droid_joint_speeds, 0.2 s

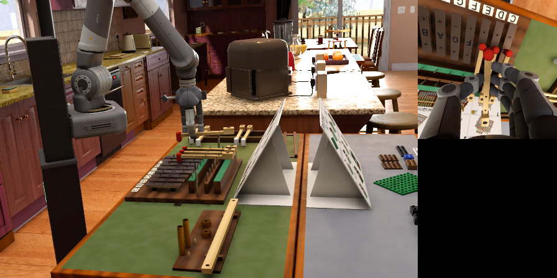R joints 38 10 13 137 -5 37 -105, 392 -138 166, 6 6 -100, 39 92 7, 10, tips 0 -18 176, 30 15 178, 0 16 178, -30 15 178. Torso joints 788. Base. Camera -164 -1785 627, 34 90 -27, 93 -37 -6

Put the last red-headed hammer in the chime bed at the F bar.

[0.29, 0.10, -0.23, 0.12, 0.19, -0.27, -0.03, 1.00, 0.000, 0.000, 0.000, 0.000, 0.000, 0.000, 0.000, 0.000, 0.000, 0.000, 0.000, 0.000, 0.000, 0.000, 0.000, 0.00]
